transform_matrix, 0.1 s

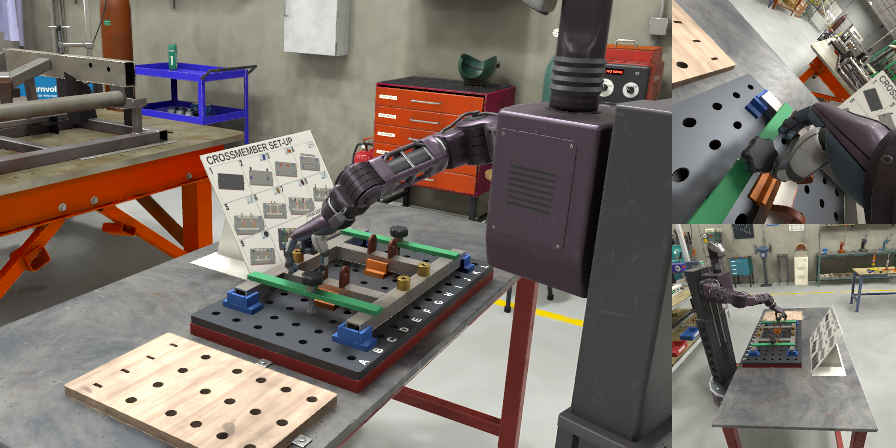R 516 48 98, 0 0 -100, 93 36 0, 42, tips 7 15 104, 20 69 106, 5 70 106, -8 34 55, -18 33 50. Base. Camera -429 853 588, 70 -65 -31, -67 -74 3
matrix: -0.360 0.933 0.003 0.516 0.933 0.360 0.001 0.048 0.000 0.004 -1.000 0.098; gripper: 0.042; thumb: 0.007 0.015 0.104; index: 0.020 0.069 0.106; middle: 0.005 0.070 0.106; ring: -0.008 0.034 0.055; little: -0.018 0.033 0.050
base: 0.000 0.000 0.000

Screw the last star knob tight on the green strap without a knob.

matrix: -0.361 0.932 0.002 0.501 0.932 0.361 -0.001 0.056 -0.001 0.001 -1.000 0.098; gripper: 0.052; thumb: 0.008 0.004 0.104; middle: 0.005 0.071 0.106
